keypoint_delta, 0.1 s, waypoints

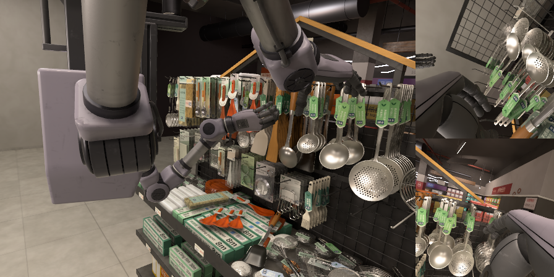R 255 22 587, 32 78 54, 86 -48 19, 96, tips 15 -12 123, 26 105 124, 5 106 125, -16 106 122, -40 102 103. L 230 95 930, 78 -44 45, -50 0 86, 29, tips 15 -25 124, 22 -69 125, 5 -69 125, -13 -69 122, -33 -70 109. Base. Camera 709, 1 21 98, 100 -5 0

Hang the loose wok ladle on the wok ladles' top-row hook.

R501500500498499500499500500t500500500i500500500r500500500 L497500498499500503503500495t500501499i500500500m500501499r500500500l500501500 B500501500
